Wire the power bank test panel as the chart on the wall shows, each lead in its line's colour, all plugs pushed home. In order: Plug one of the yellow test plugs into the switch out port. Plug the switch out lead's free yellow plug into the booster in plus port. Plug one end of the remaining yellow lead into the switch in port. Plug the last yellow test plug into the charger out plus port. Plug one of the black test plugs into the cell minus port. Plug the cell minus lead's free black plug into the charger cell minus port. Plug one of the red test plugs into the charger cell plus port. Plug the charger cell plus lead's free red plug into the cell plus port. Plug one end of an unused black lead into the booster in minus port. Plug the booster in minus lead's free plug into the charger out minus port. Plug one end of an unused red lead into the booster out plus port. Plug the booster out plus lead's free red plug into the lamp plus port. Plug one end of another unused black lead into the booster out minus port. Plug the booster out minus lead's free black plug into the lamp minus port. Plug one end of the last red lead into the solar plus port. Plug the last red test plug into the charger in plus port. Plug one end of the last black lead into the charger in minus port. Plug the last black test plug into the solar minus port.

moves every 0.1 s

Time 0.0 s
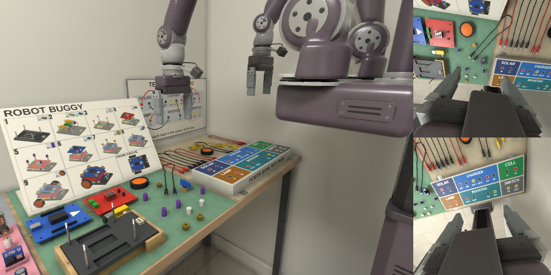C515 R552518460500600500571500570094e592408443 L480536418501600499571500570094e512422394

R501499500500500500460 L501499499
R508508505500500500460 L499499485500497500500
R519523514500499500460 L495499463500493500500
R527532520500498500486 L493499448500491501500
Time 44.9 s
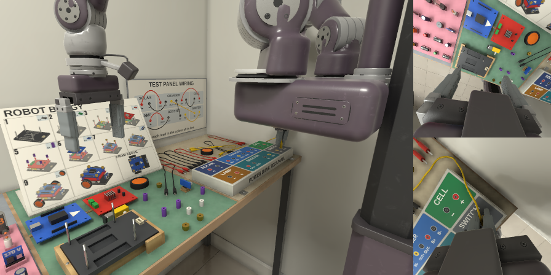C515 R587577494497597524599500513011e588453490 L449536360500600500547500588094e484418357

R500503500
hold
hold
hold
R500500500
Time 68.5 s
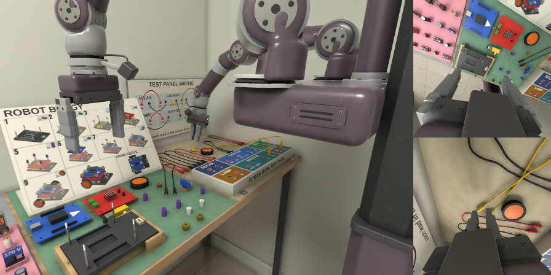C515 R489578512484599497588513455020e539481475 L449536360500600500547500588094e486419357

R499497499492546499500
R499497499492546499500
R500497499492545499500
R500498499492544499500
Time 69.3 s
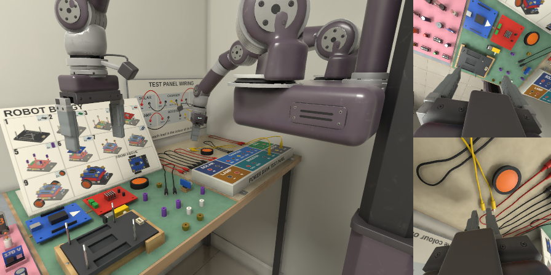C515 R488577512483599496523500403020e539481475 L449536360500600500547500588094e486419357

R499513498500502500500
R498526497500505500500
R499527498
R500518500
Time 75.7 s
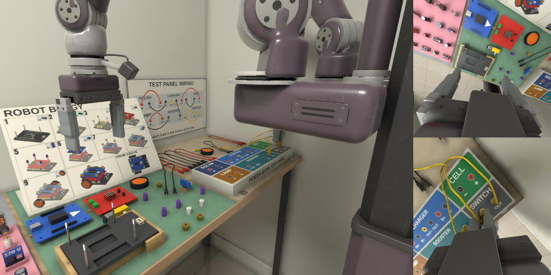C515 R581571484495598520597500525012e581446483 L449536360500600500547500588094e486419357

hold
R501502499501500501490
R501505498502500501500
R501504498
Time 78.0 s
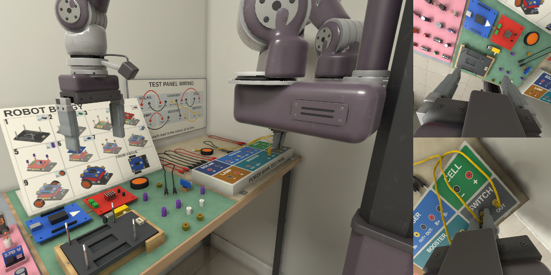C515 R581577484494598521597500525011e581453485 L449536361500600500547500588094e486419357

R501498500500500500510
R501498500500500500508
hold
hold
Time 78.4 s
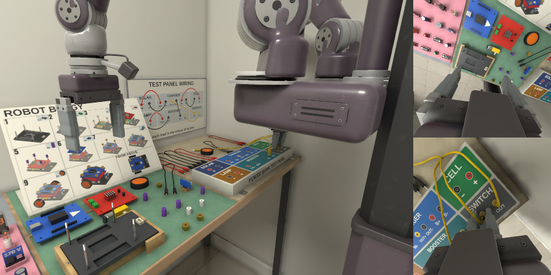C515 R581577484494598521597500525019e581453485 L449536360500600500547500588094e486419357

R501494499
R501484499
R496472501
R488462504500500501500
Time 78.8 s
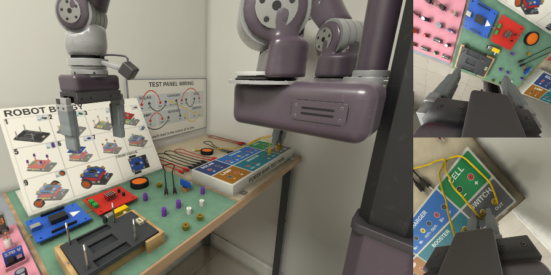C515 R580570484494598521597500525019e581446482 L449536361500600500547500588094e486419357

R474466508499504503500
R459481511496513505500
R450494513494522506500
R447499514493528506500
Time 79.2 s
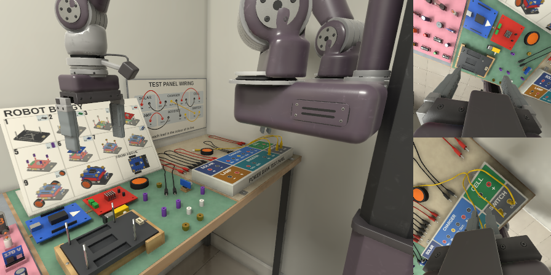C515 R565561488492598518599507508019e571436475 L449536360500600500547500588094e486419357

R447500514492531506500
R447500513493533506500
R447500513493534504500
R446500513493534503500
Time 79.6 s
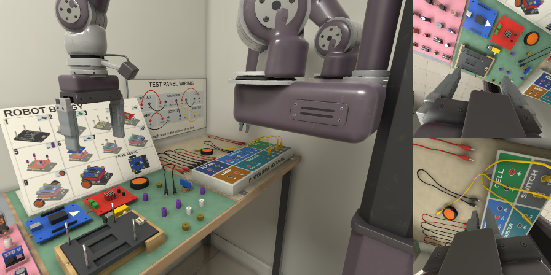C515 R543561494492599511591512461019e559438473 L449536360500600500547500588094e486419357

R446501512494533502500
R446501512495533501500
R448504513495534501500
R450511513495534501500
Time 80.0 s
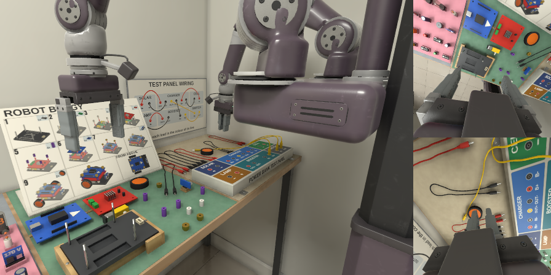C515 R520562500496600506562507422019e548446471 L449536360500600500547500588094e486419357

R454520512495534500500
R458529511496534499500
R465531509497530499500
R472528507498524499500
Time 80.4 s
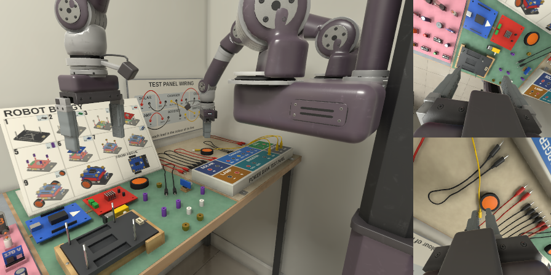C515 R502573505500600500519500402019e539466472 L449536360500600500547500588094e486419357

R482519504500516500500
R492509501501508501500
hold
hold
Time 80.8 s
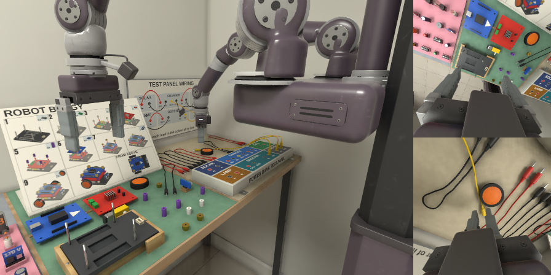C515 R497578506500600500504500400019e537475472 L449536360500600500547500588094e486419357

hold
hold
R488513500502501505500
R478525499504502509500
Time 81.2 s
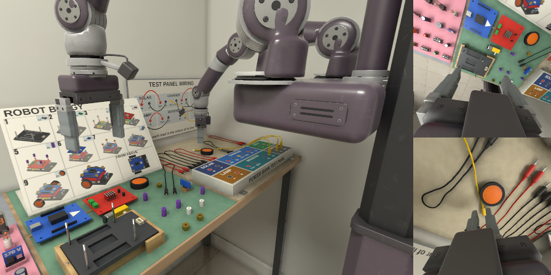C515 R495580506497600501504501400019e536477471 L449536360500600500547500588094e486419357

R483525498504501507500
R494517499
R500509500
R501503501
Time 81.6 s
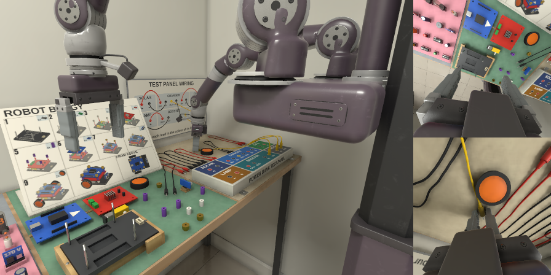C515 R490588506492600505503505400019e536485470 L449536360500600500547500588094e486419357

R501500506
R501499511
R502499514
R504500514
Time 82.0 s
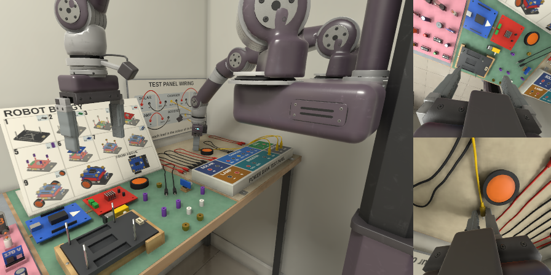C515 R490588510491600505503505400019e537489471 L449536360500600500547500588094e486419357

R505499508
R506499501
R509499498
R513500498
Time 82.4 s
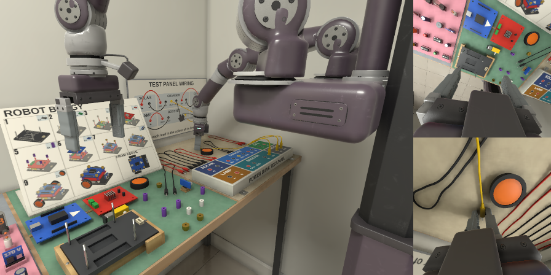C515 R493588511491600505502505400019e538488473 L449536360500600500547500588094e486419357

R510499499
hold
hold
hold
R501498500500500500503
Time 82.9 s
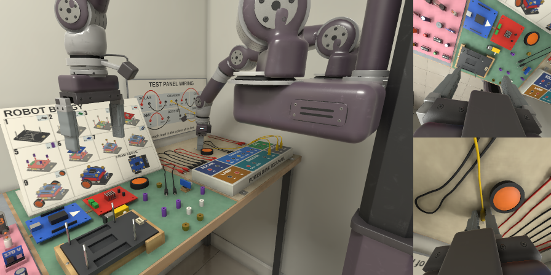C515 R495589511491600505503505400019e539486473 L449536360500600500547500588094e486419357

hold
R505498500
R509499499
R508499499
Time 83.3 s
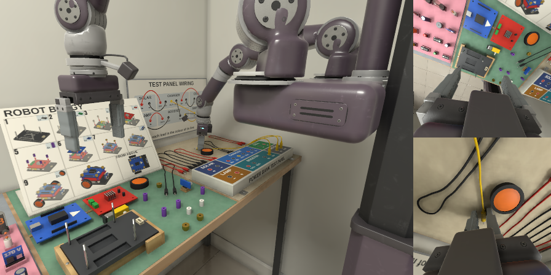C515 R497588511491600505502505400022e539484474 L449536360500600500547500588094e486419357

hold
hold
hold
hold
R501499500500500500497
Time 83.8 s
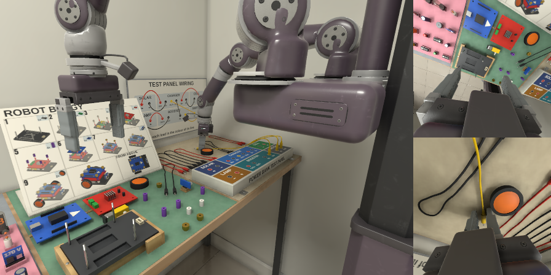C515 R497588511491600505503505400022e539484474 L449536360500600500547500588094e486419357

R501499500500500500496
hold
R501499500500500501497
hold
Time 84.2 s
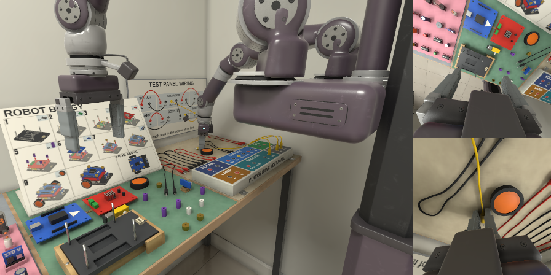C515 R497588511491599505502505400015e539484474 L449536360500600500547500588094e486419357

R501499499500500500497
hold
R501499499500500500497
hold
hold
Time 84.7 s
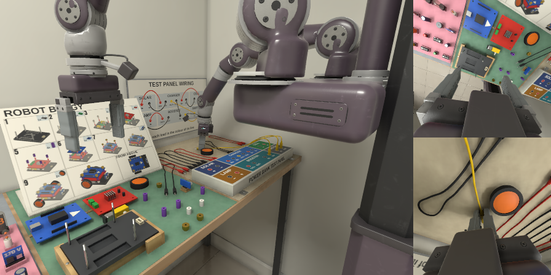C515 R497588511491599505502505400011e539484474 L449536360500600500547500588094e486419357

R501498500
R502490500
R502481499500499500500
R503476499501490500500
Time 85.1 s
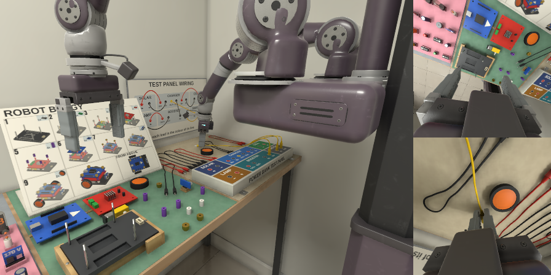C515 R497583511491599505505505400011e539479474 L449536360500600500547500588094e486419357

R504476497503480499500
R508479495504471499500
R513484492504466499500
R517489490504464498500
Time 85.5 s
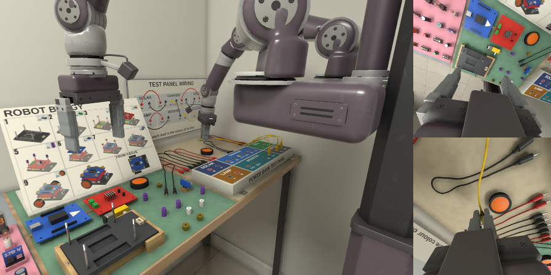C515 R501575509489599507547511412011e540468474 L449536360500600500547500588094e486419357

R519493489505464498500
R520497487505464498500
R520499486505464497500
R518500485506463497500
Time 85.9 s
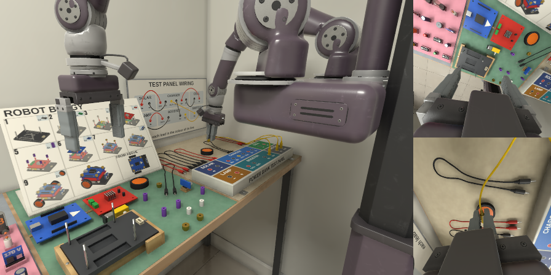C515 R509574503489599509585514450011e542460472 L449536360500600500547500588094e486419357

R517501484506463497500
R516502482505463497500
R515502482505464497500
R514503482506464497500
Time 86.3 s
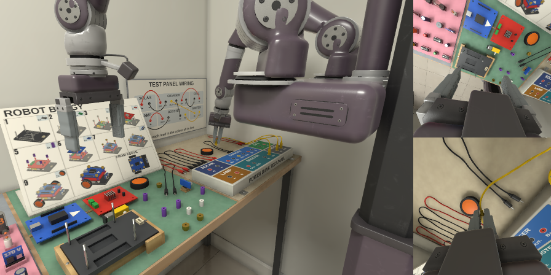C515 R516576496487599511599513502011e544456470 L449536360500600500547500588094e486419357

R513503481506464497500
R511504480506464496500
R510504480505464497500
R510506479505464497500e498501494
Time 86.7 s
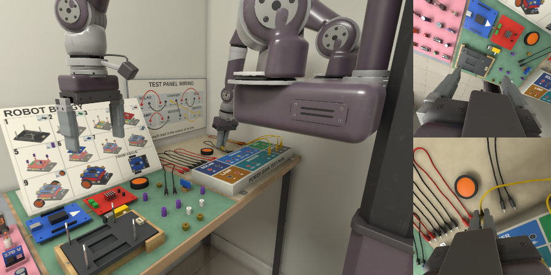C515 R520578487485598512584506554011e543455468 L449536360500600500547500588094e486419357

R510507481506467497500e498503494
R509506486504478498500e498504496
R507503492502489499500e499502499
R506500495e500500500
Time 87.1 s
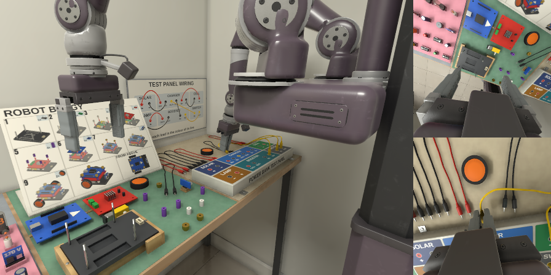C515 R523580482484598513566500575011e543456466 L449536360500600500547500588094e486419357

R507497495e500496500 Le500500500
R507494495500500500500
R507493495
R509492493
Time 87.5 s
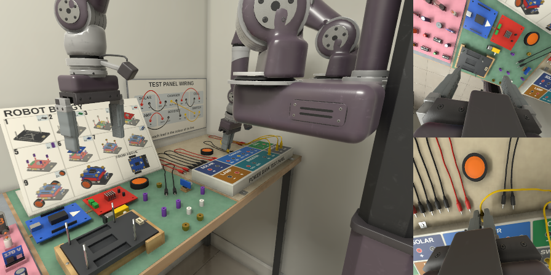C515 R525578481484598514566500576012e543454466 L449536360500600500547500588094e486419357

R510493492
R508493494
R508495494
R507496495
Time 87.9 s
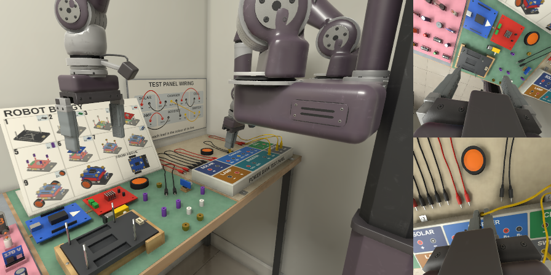C515 R528575478484598513566500575011e544451465 L449536360500600500547500588094e486419357

R506495496
R504487498
R502480498
R507482490500498500500
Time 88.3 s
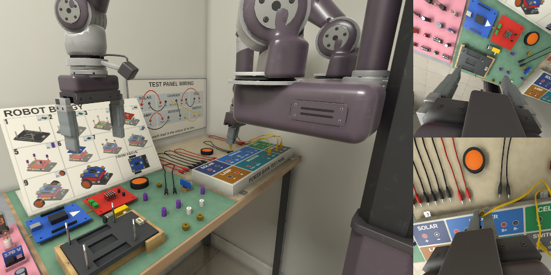C515 R529569477484598513566500576011e546446463 L449536360500600500547500588094e486419357

R512488479500497500500
R514495473500496500500
R513501472499496500500
R509506480499496500500
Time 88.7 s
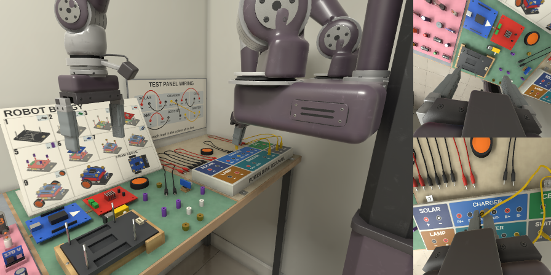C515 R535568466483598512561501579011e546443458 L449536360500600500547500588094e486419357

R505508491500497500500
R503506497
hold
hold
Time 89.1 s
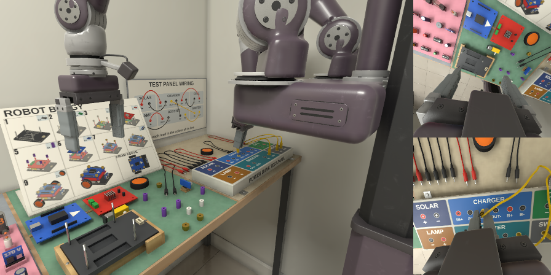C515 R535571464483598512559500580011e544445458 L449536360500600500547500588094e486419357

hold
hold
R503499500502500503500
R505499499504500506500
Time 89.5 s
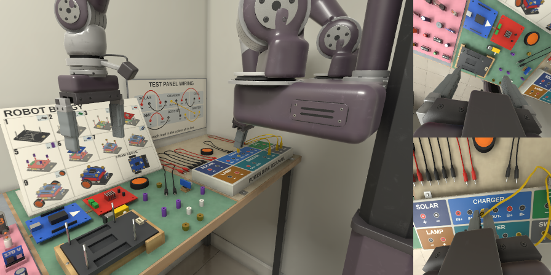C515 R536570464481597514559500580011e545445458 L449536360500600500547500588094e486419357

hold
R502499499502499502500
R501501500
R501502500500500500500
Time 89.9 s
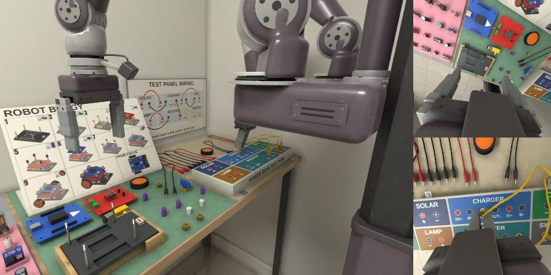C515 R536571464478596516559500581011e545447458 L449536360500600500547500588094e486419357

R502505500
R502507499
R501505499
hold
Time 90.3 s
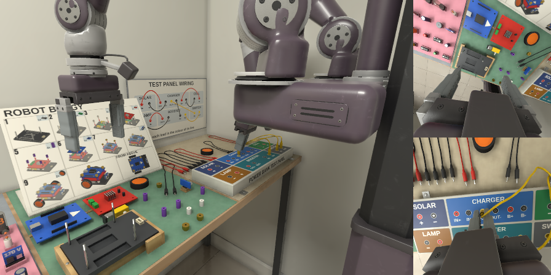C515 R536573464478596516559500581011e544449459 L449536360500600500547500588094e486419357

hold
R501500500500500500494
R501499500500500500505
hold
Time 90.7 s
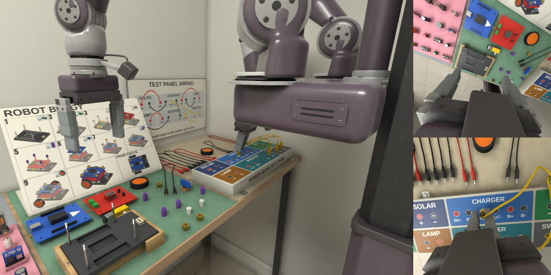C515 R536573464478596516559500581016e544449459 L449536360500600500547500588094e486419357

R501500500499500499500
R500505501496500494500
R499509501492500490500
R499506501494500492500
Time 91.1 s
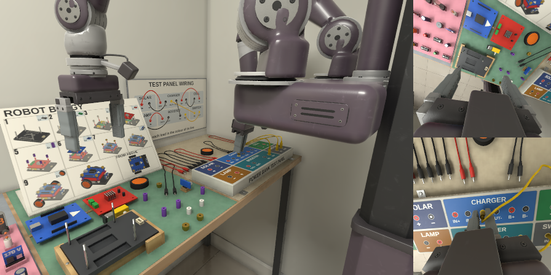C515 R536575465487599509559500581016e543450460 L449536360500600500547500588094e486419357

R500501501
hold
R501499500500500500484
hold
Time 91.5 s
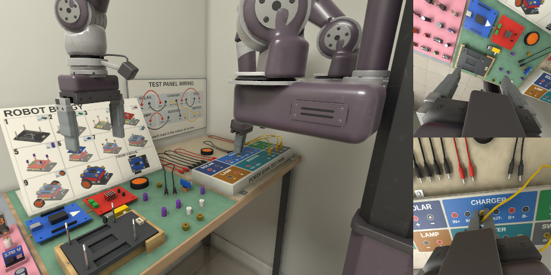C515 R536575465489599508559500581011e543450460 L449536360500600500547500588094e486419357

hold
hold
hold
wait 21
R501499500501500501500
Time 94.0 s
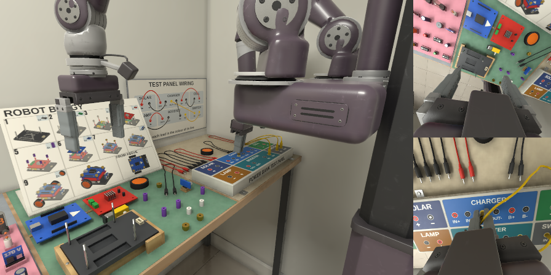C515 R536575465489599508559500581011e543450460 L449536360500600500547500588094e486419357

hold
R501499500501500501500
R501500500
R501502500
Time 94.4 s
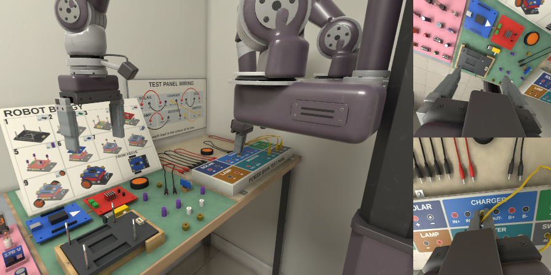C515 R536575465488599509559500581011e543450460 L449536360500600500547500588094e486419357

R501506500
R501510500
R501513500
R501511500
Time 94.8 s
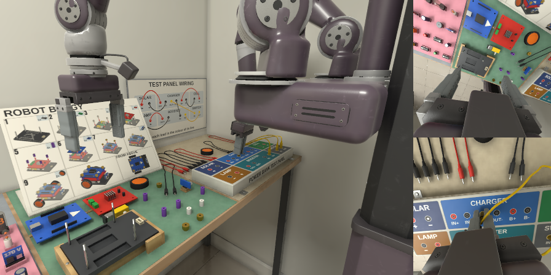C515 R536577465488599510559499581011e542452460 L450536360500600500547500588094e486419357

hold
R501506500499500500500
R501503500
hold
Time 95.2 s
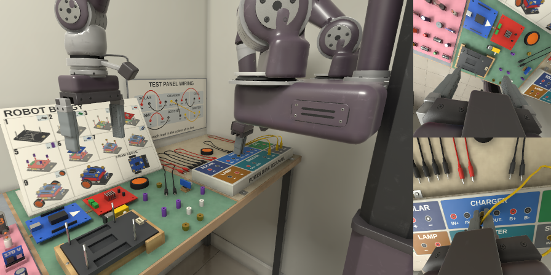C515 R536577465487599509559500581011e542452460 L449536360500600500547500588094e486419357

hold
hold
R501500500
R501498500
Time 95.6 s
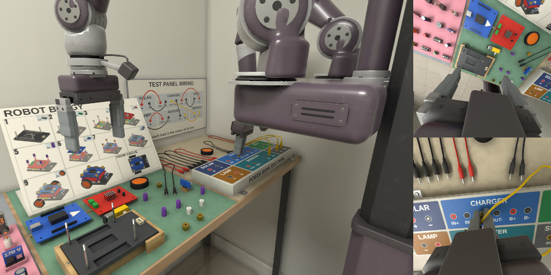C515 R536577465488599509559500581011e542452460 L449536360500600500547500588094e486419357

hold
hold
hold
R501498500500500500510
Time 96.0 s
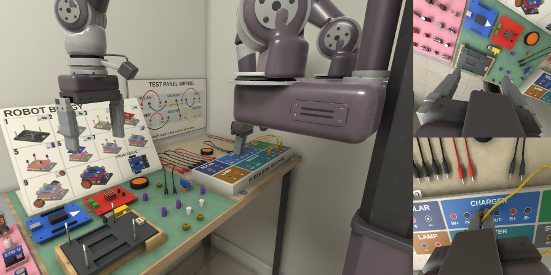C515 R536577465488599509559500581015e542452460 L449536360500600500547500588094e487419357

R501498500500500500508
R501498499
R501499499
R501494500
